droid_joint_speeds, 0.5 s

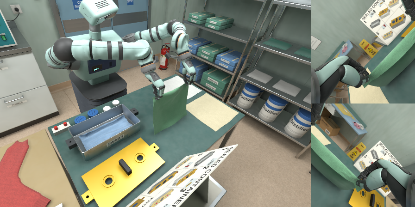R joints 130 35 -94 74 -118 84 -134, 623 20 1066, 1 0 -100, 100 -2 1, 0, tips 13 32 104, 17 44 105, 4 44 105. L joints 121 71 -91 93 108 -78 73, 625 217 1064, 1 0 -100, -100 1 -1, 0, tips 12 -34 103, 18 -45 105, 4 -45 103. Torso joints 170. Base. Camera 1041 -382 1517, -55 52 -65, 65 76 6

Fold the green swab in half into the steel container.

[0.20, 0.27, 0.03, 0.29, 0.09, 0.16, -0.07, 1.00, 0.000, 0.000, 0.000, 0.000, 0.000, 0.000, 0.000, 0.000, 0.000, 0.26, 0.00, 0.03, 0.11, 0.24, -0.29, 0.22, 1.00, 0.000, 0.000, 0.000, 0.000, 0.000, 0.000, 0.000, 0.000, 0.000, 0.000, 0.000, 0.000, 0.000]
